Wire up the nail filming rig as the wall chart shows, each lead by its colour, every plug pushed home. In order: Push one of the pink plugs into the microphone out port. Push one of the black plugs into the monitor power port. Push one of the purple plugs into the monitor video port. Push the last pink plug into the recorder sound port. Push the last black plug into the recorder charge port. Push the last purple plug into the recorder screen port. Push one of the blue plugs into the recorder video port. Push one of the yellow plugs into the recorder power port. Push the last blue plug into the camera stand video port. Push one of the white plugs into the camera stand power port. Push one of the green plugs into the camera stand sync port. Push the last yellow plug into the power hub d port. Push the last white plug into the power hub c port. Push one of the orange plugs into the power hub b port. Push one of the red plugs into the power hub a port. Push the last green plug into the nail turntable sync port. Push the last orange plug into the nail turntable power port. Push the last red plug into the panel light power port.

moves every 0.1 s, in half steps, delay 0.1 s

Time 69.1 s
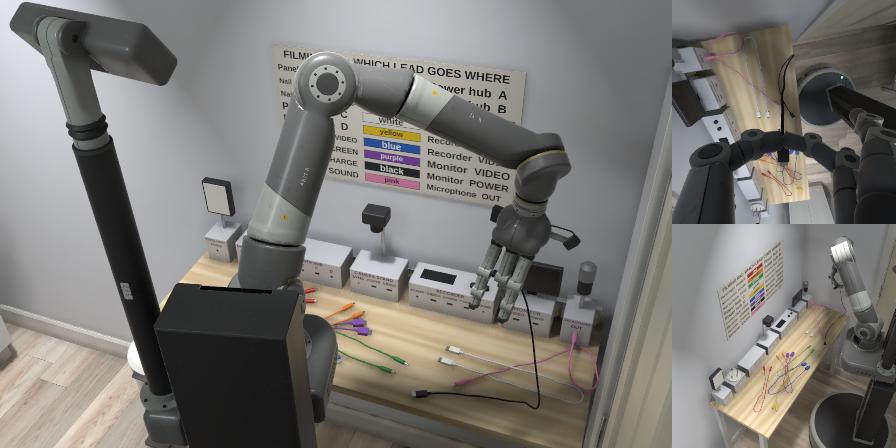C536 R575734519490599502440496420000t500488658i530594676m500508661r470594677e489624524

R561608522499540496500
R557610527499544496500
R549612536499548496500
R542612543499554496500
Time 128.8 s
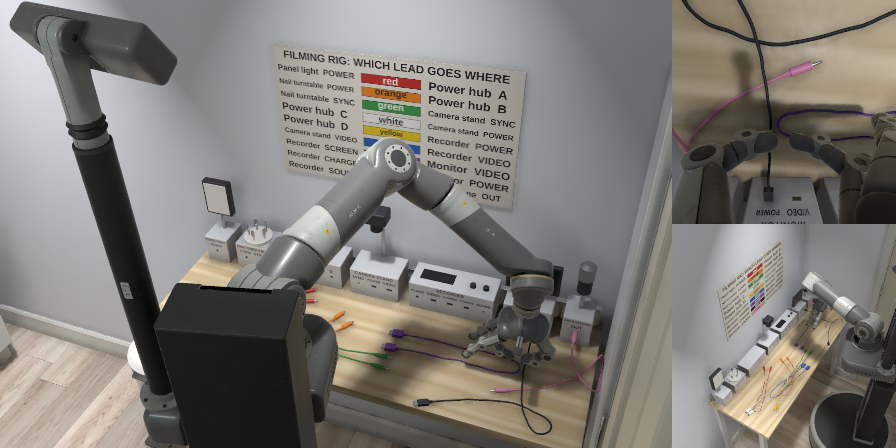C536 R590817547500600510408496538019t500478658i530618662m500520660r470619662e515686557

Ri500505496r500505496
R500496500i500503498
R500486500
R500470500i500502498r500505496
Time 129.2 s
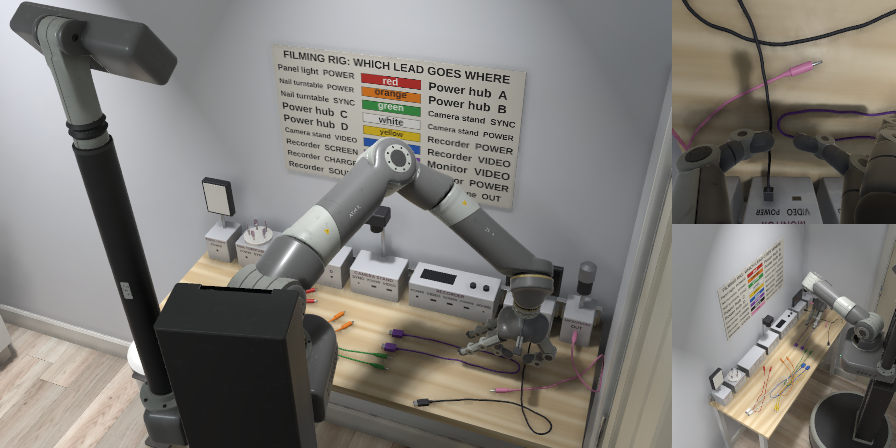C536 R590816547500600510408496538022t500476657i530623658m500521660r470620661e515686557

R500454500t500501500
R500450500i500501499r500502498
R500462500i500502498
R500476500
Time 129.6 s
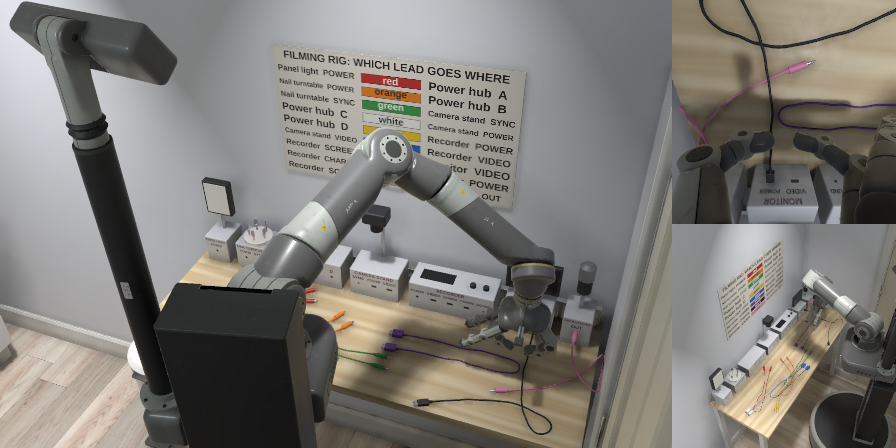C536 R590806547500600510408497538021t500477658i530623659m500521660r470624657e512678556

R500488500
hold
R500498500
hold
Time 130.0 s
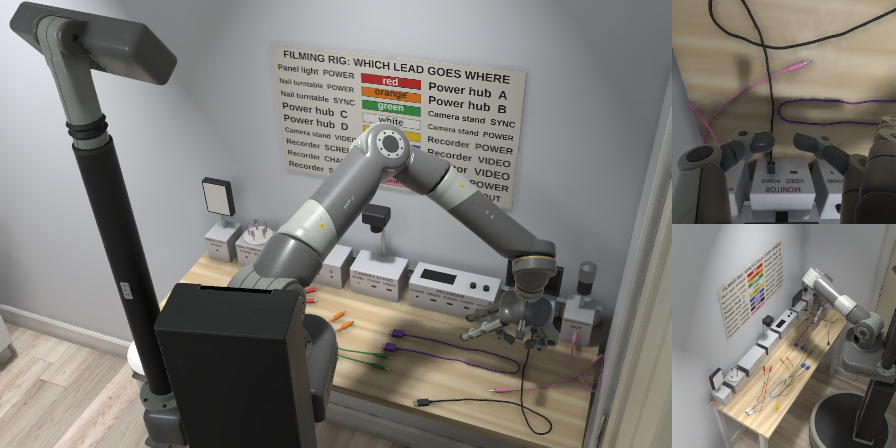C536 R590804547500600510408496538021t500477658i530623659m500521660r470624657e512677556

hold
hold
R491502505500492500500i500502498m500499500
R482502511500480500500t500502500i500500499m500496499r500497502
R467500519500466500500t500503500i500502498m500497500r500500499
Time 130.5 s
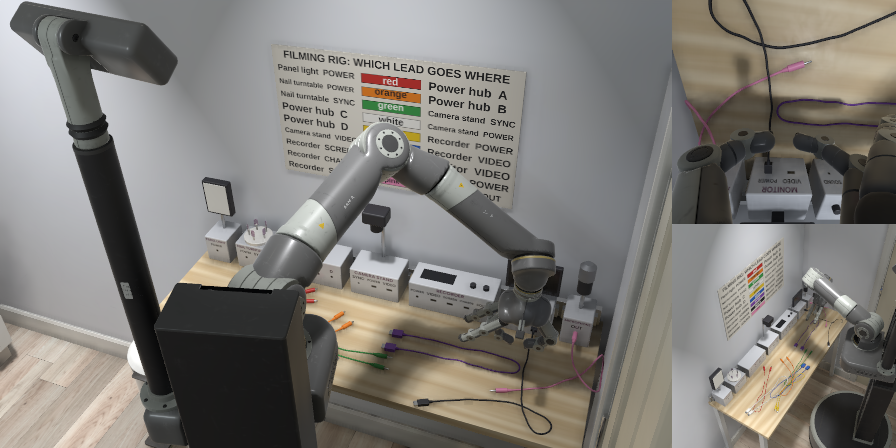C536 R588804548499600510405496531020t500477658i530622660m500520660r470624658e511677557

R453500527500452500500t500501500i500502498m500498500r500500501
R442502536500436500500t500502501i500505496r500502498
R433500538500428500500t500501499i500503497m500498499r500500501
R431500540500426500500t500501500i500504496m500500501r500501500
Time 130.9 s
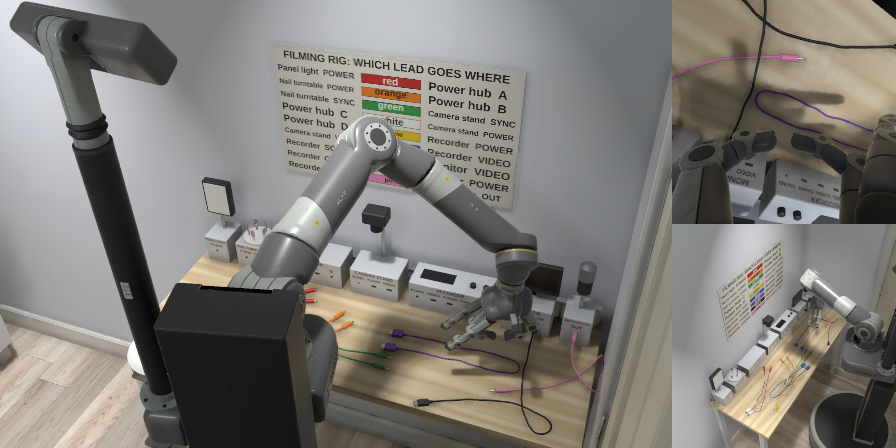C536 R578805554496600509400497492016t500479658i530622659m500518660r470624657e505675560

R431500540500426500500i500502498
R431500542500426502500
R430502544500424502500e444498522
R429512542500424500500r500501499e442504523
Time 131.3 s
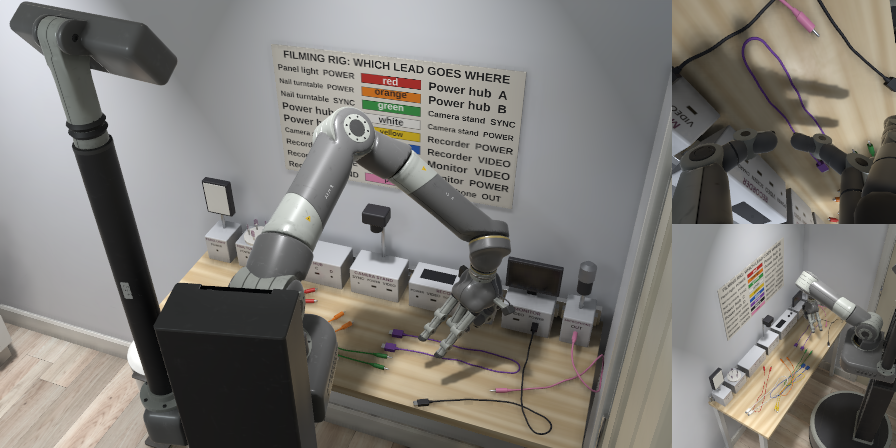C536 R562804563492600505421497439016t500480658i530625657m500518660r470624658e494672564

R431524540500428500500
R438530537500436500500
R449532531500444500500
R464526521500462500500r500502498
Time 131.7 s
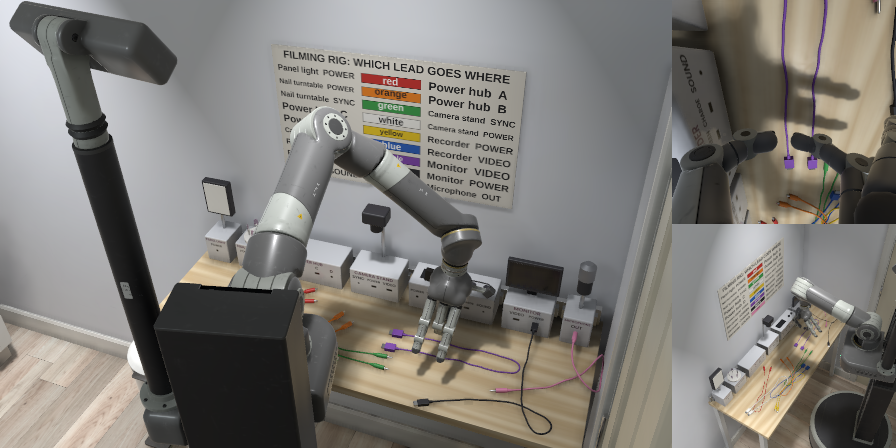C536 R548810572491600500463497407016t500480658i530625657m500518660r470623658e483673569

R478518511500478500500
R491508505500490500500
R497502504500496500500
R500500502
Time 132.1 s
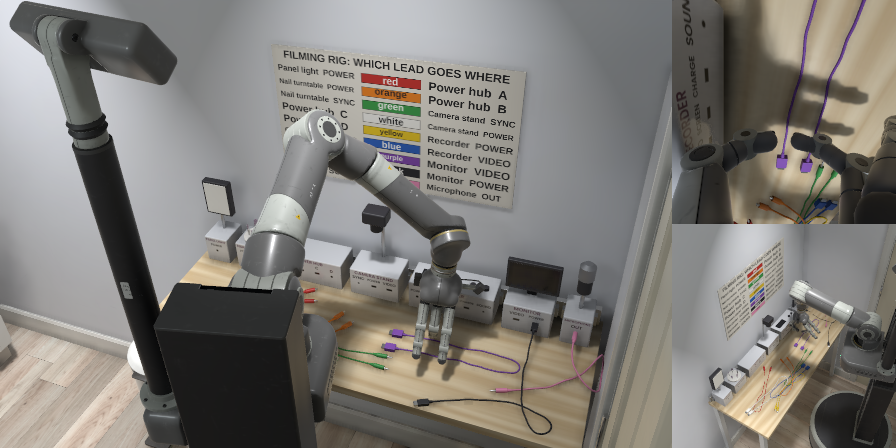C536 R544813574491600498479497402016t500480658i530625657m500518661r470623659e479676570

hold
hold
R490504500500502500500
R475510502
R459518504500502500500
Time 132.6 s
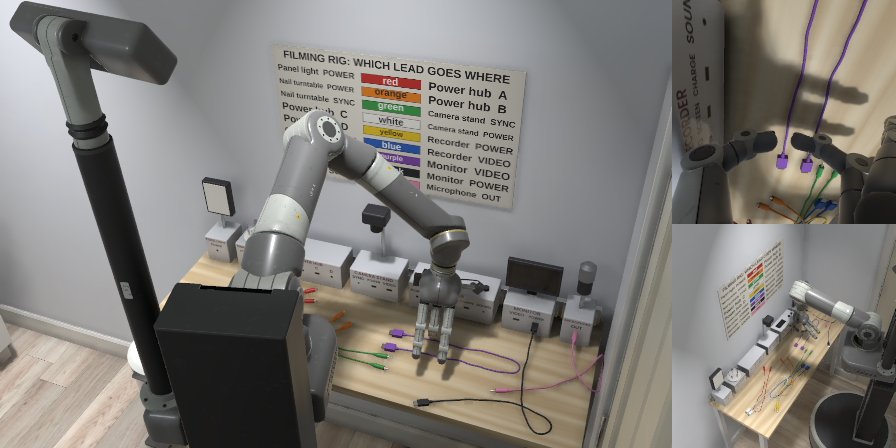C536 R543814574491600499478497402016t500480658i530625657m500518661r470623659e479676571

R447524504500504500500
R443526505500504500500
R447526504500504500500
R459526504500504500500
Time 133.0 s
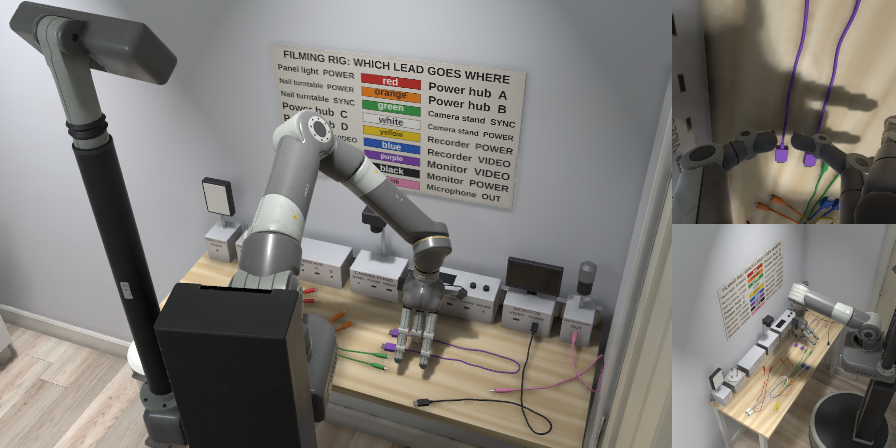C536 R532818576491600499476497403016t500480658i530625657m500518661r470623659e473676572

R475526502
R488520502
R498514502t500504500m500495499r500502498
R500506500t500505500
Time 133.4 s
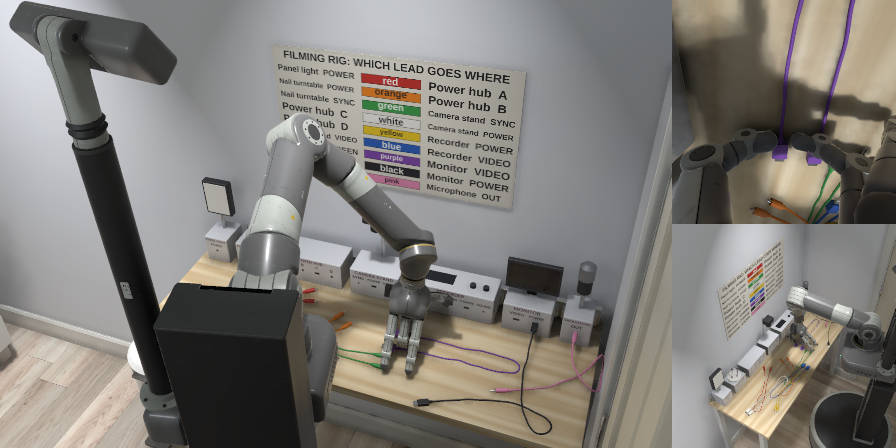C536 R526824576491600499474496403016t500480658i530625657m500518661r470623659e470679573

Rm500495500
Rt500504500m500495500
Rt500503500m500495500
Rt500503500m500495500
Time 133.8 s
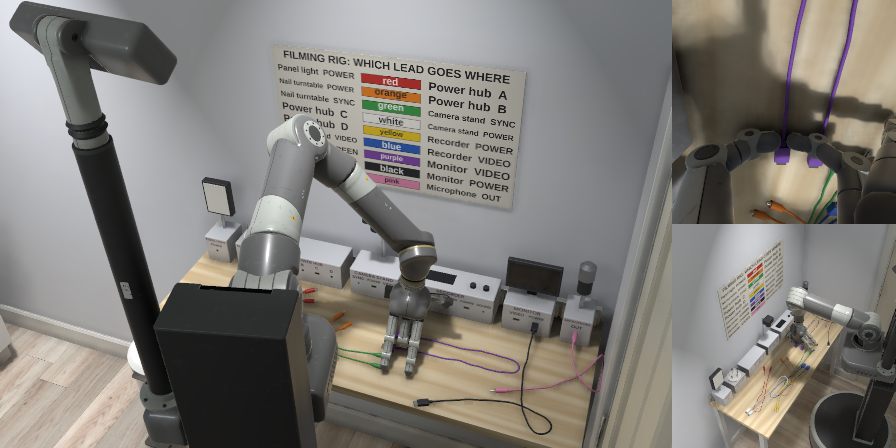C536 R526825576491600499474496403006t500484658i530625657m500513660r470623659e470679573

Rt500504500m500495500
Rt500504500m500495500
Rt500501499i500499501m500497498
R500502500t500503498i500496504m500494496r500499500
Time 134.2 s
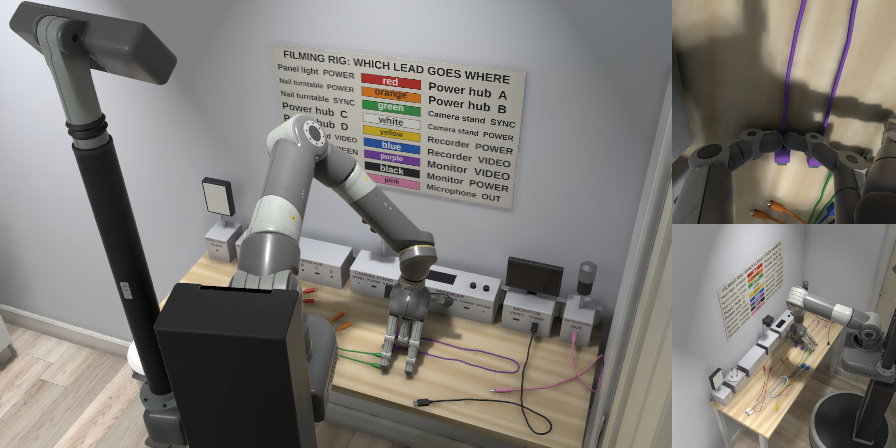C536 R526824576491600499474496403000t500487658i530625657m500509661r470623659e470679573

R500502500i500493506r500498501
R500496500i500494505m500494497r500498502
R500490502i500497502r500498501
R500480502i500497502r500499501
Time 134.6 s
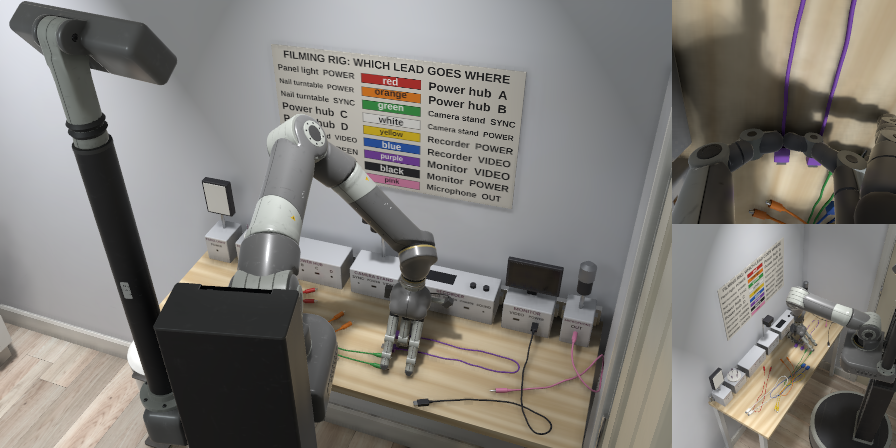C536 R526824576490600498474496403000t500487658i530618662m500508660r470619662e470678573

R500470500i500496503
R500462498i500495504r500496503
R500460500i500493505r500497502
R500470500i500494504r500497502
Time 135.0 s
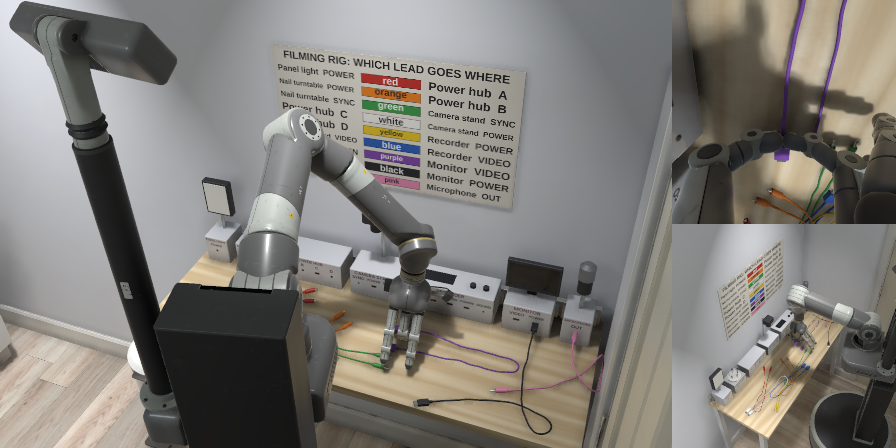C536 R526817576491600499474497403000t500487658i530614665m500508660r470617664e468672571

R500482500r500495503
R500494500i500496503r500494504
Ri500496502r500493504
Rr500494504
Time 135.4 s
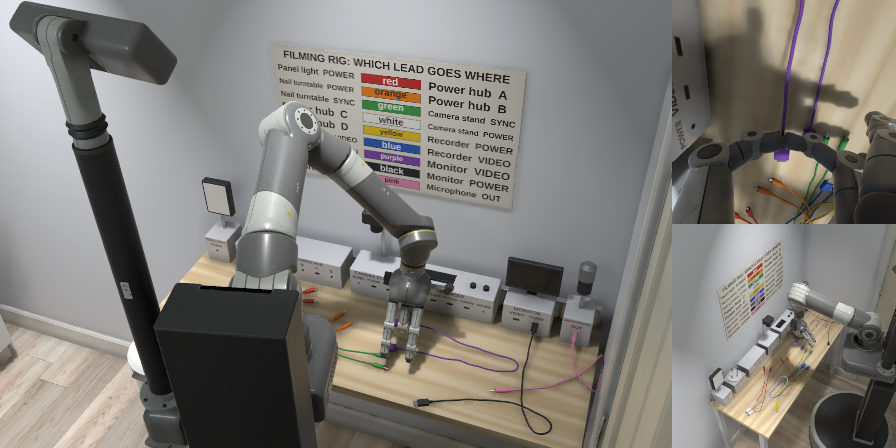C536 R526813576491600499474497403000t500487658i530609669m500508660r470611667e467671571

hold
R502498500r500497502
R504486499500504500500
R511472496500508500500
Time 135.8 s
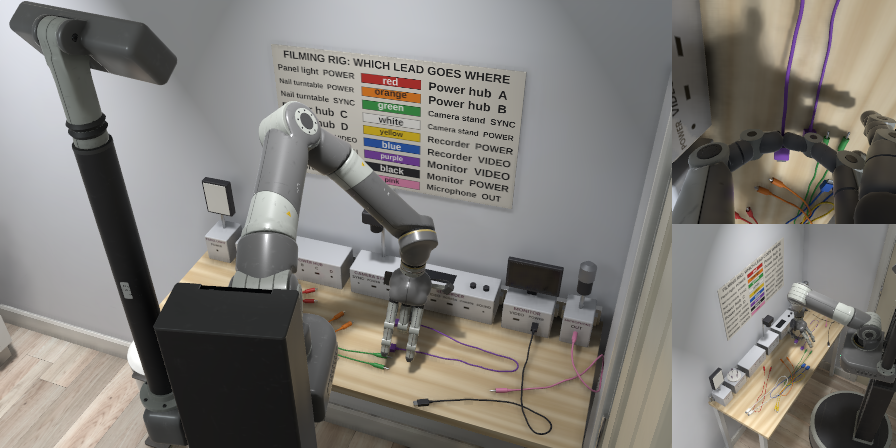C536 R526813576491600499474497403000t500487658i530606671m500508660r470606670e467671571

R521454493502516500500
R534440489502526502500
R549438485502538502500
R564446481502546500500i500501500r500501499e529476484
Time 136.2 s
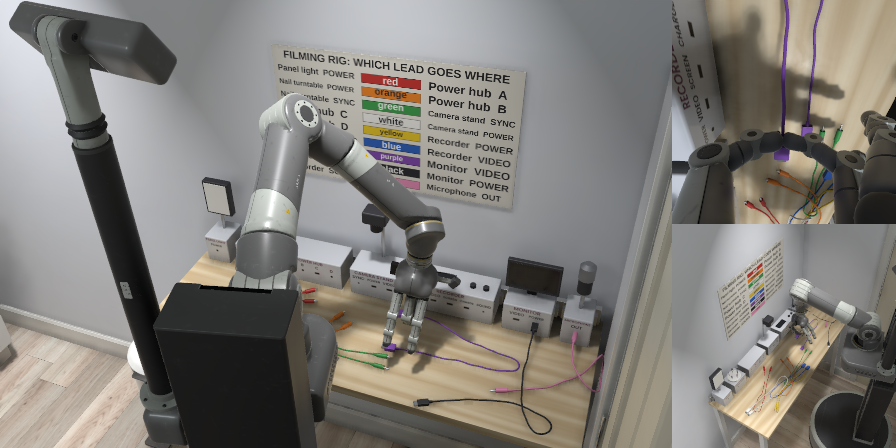C536 R531804575490600501462497407000t500487658i530606670m500508660r470605671e469664568

R574466479504554501500i500503499r500503498
R578484478504560501500i500504498r500504497
R583494474504562499500i500504498r500505497
R583498476504562499500i500503498r500504497
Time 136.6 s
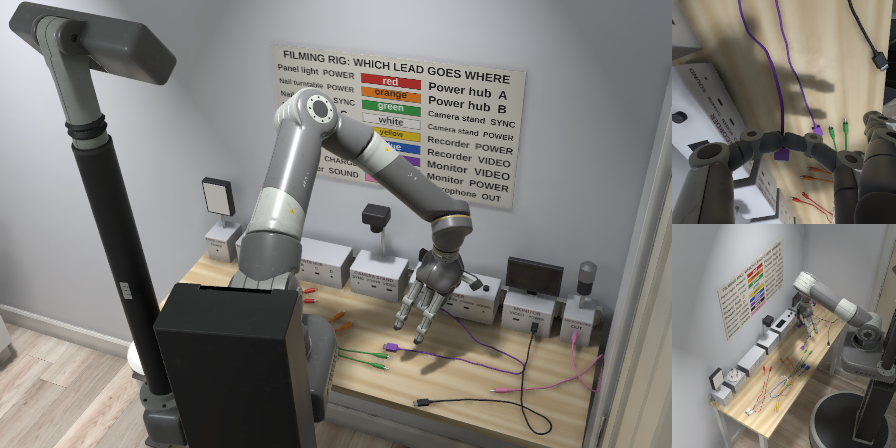C536 R548796570492599508424499435000t500487658i530609669m500508660r470608669e481661564

R581500476504562499500i500503498r500504498
R581502476503562496500i500503498
R581508476503562496500i500502498r500502499
R578518478503560496500i500502498
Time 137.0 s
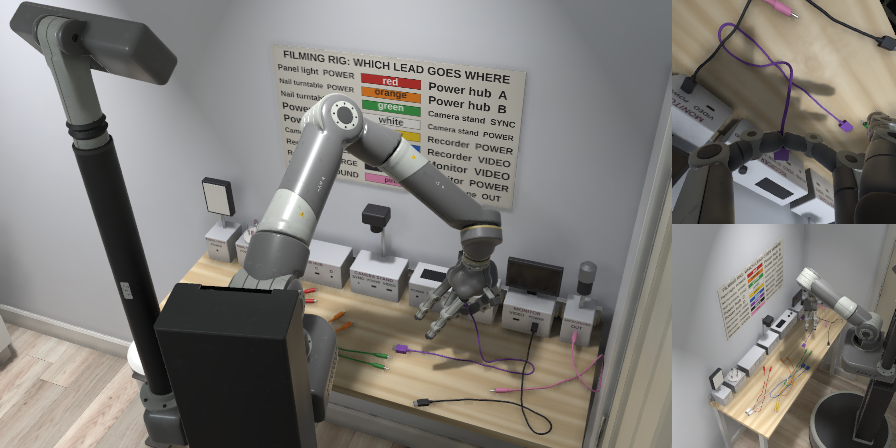C536 R565796565498599512404501472000t500487658i530613667m500508660r470613666e490664562

R576536479503558496500
R571550485503552494500i500501500
R557556495501542494500
R544554505501530496500t500504498i500498501m500494497r500499500
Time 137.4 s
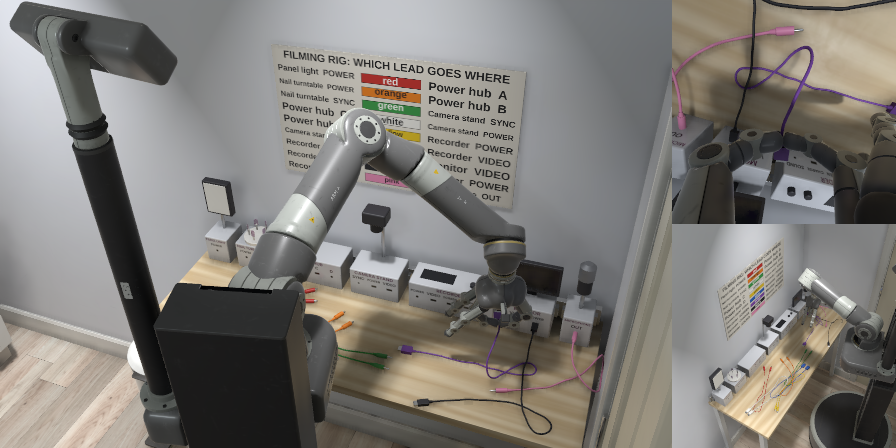C536 R582803560506599513401504516000t500487658i530615665m500508660r470613666e501672561

R528544512500516498500i500501499m500493496r500498501
R518528517500508498500t500505498i500501499m500492496r500497502
R508514515t500505497i500497502m500491495r500496503
R502508510t500506497r500495503
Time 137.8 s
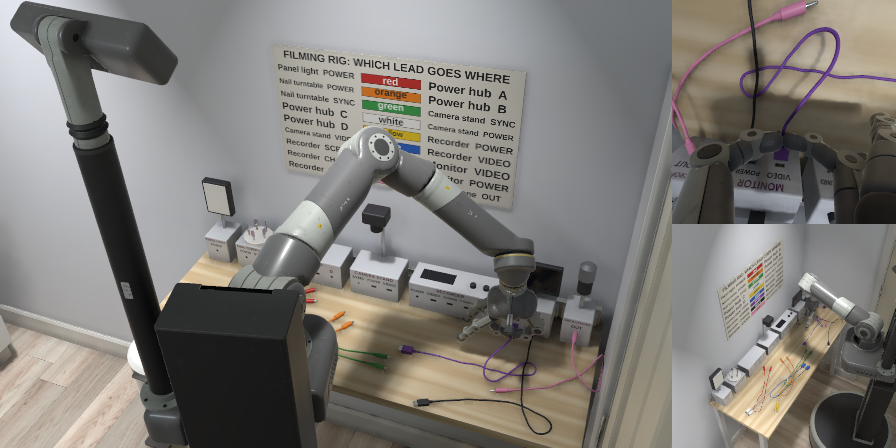C536 R589813563509599512405505532000t500487658i530615665m500508660r470611667e506682561

R501504506i500494504m500490494r500494504
Rt500504497i500492505m500493496r500492505
R500500500i500492505r500492505
Ri500492504r500493504
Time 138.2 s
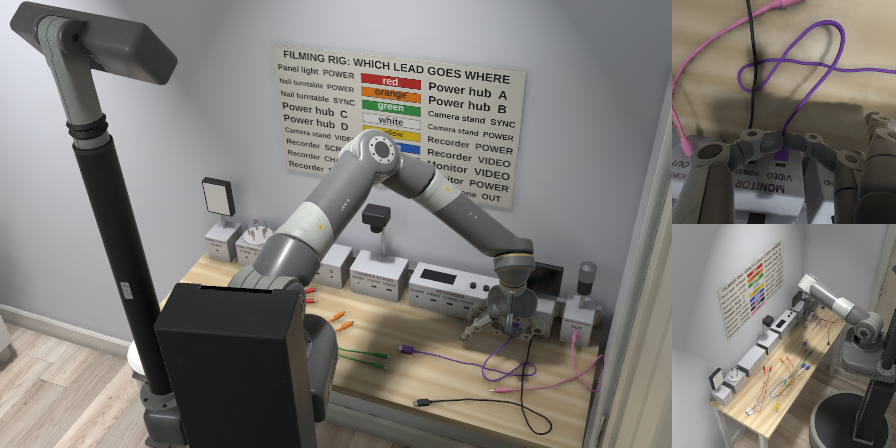C536 R590814564510599512405505532000t500487658i530607670m500508660r470603672e506683562

Ri500494503
Ri500495503r500497501
Ri500494503r500498501
R501500506r500498501
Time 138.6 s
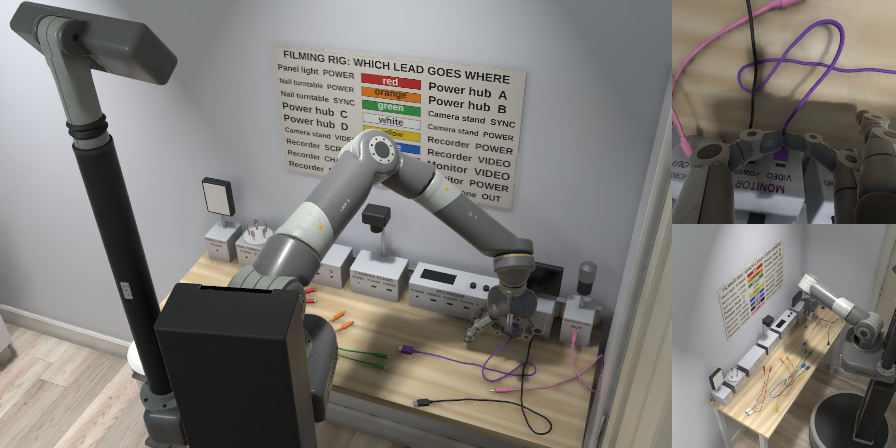C536 R590814564510599512405505532000t500487658i530600674m500508660r470597675e506683562

R504502513i500498501r500497501
R504504513i500498500r500498501
R502502510
R503502509
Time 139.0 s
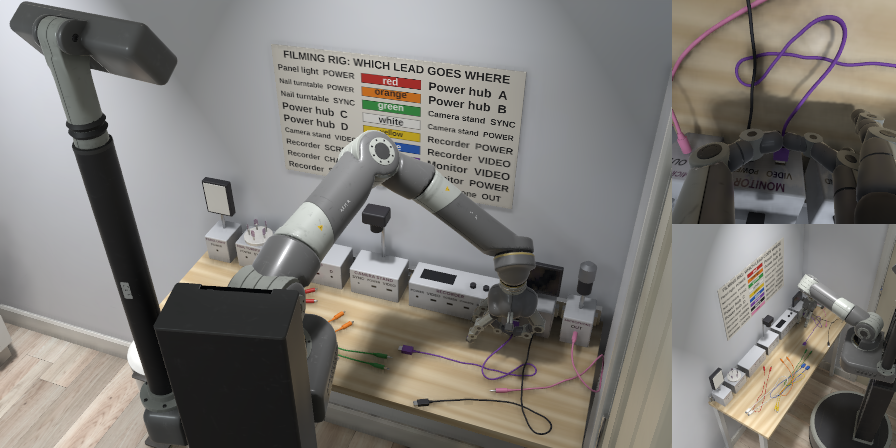C536 R590814566510599512405505532000t500487658i530596676m500508660r470595676e506685562

R503504507
R503506505
R501504506
R501500508t500504498m500494497
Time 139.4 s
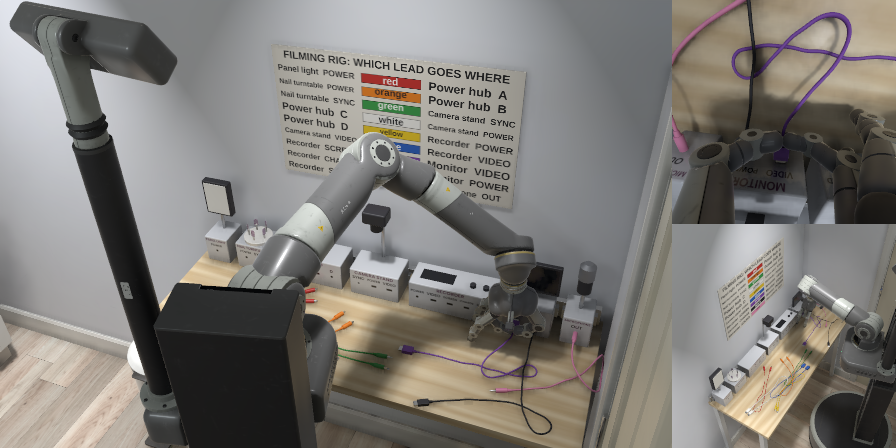C536 R591815568509599512405505532000t500487658i530594676m500508660r470595676e507686562

R500498510t500503498i500505498r500504498
R502496512i500509496r500508496
R502496514t500504498i500509496r500508495
R503496517i500506497m500493496r500506496
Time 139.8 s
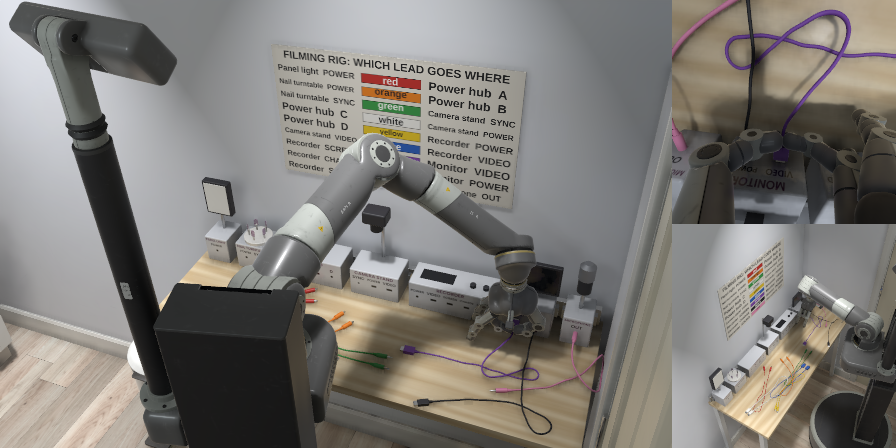C536 R591815568509599512405505532000t500487658i530598674m500508660r470598675e507686562

R505498519t500505497i500503498m500492495r500504498
R507498521t500506497i500502499m500491495
R507498523
R503498519t500507496m500489494r500499500
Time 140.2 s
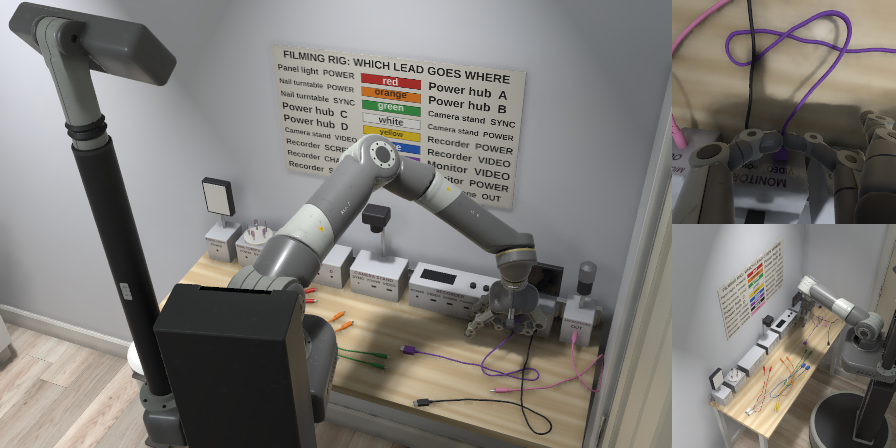C536 R592815570509599512405505532000t500486658i530604671m500508660r470605671e507687562

Ri500498501r500498501
Rt500508496i500497502m500488493r500497501
hold
R503498517t500508495i500497502m500487492r500497501
